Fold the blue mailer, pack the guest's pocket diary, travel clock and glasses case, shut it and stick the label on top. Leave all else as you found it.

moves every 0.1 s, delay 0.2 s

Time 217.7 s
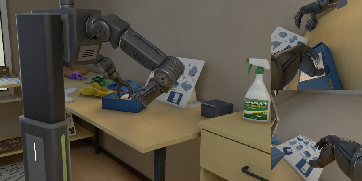C511 R527579656526547584519412543044t513511604i518568605m503568605r489568602l477571592e535542549 L487594669503600507400503509039t512485604i518433605m504435606r489433602l477432592e403522704

Lt501503501
L497504500
L496493500t501504501
L495479501i500503500
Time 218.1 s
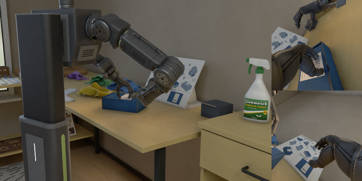C511 R527579656526547584519412543044t513511604i518568605m503568605r489568602l477571592e535542549 L486594669503600508400502509038t512485604i517433605m503436606r489433602l477432592e403522704

L486466506t500502500m500499500
L474462512499501500500t500499500i501500500m500498500
L459469519498501501500i500499500
L449477525497500501500e444464509
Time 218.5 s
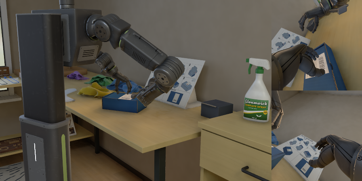C511 R528579656526547584519412543044t513511604i518568605m503568605r489568602l477571592e535542549 L482584671502600508400502509040t513488605i518436605m503435606r489433602l477432592e398515707

L443483528497500502500e438465504
L441484529496500502500
L440484529496500503500
L442484528
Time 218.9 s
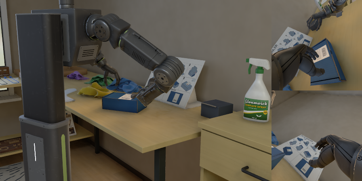C511 R527579656526547584519412543044t513511604i518568605m503568605r489568602l477571592e535542549 L463576680501600505400501509040t513487605i517435605m503434606r489433602l477432592e376505708

L448486524497500502500e438485480
L457489520e448494479
L472494512498500501500e467498485
Le483500492
